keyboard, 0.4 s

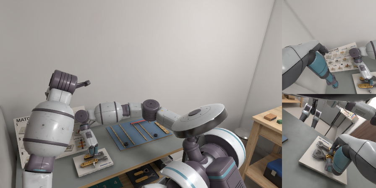R -274 842 942, 1 100 -4, 48 -4 -87, 8, tips 24 37 134, 27 75 136, 9 56 78. L -367 435 793, -11 97 23, 71 24 -67, 119, tips 22 14 152, 30 -130 154, 6 -130 154. Base. Camera 884, 1 40 92, 100 -3 0

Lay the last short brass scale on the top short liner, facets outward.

R> f4 w1 x8 thumb 0 1 -1 middle 0 0 1
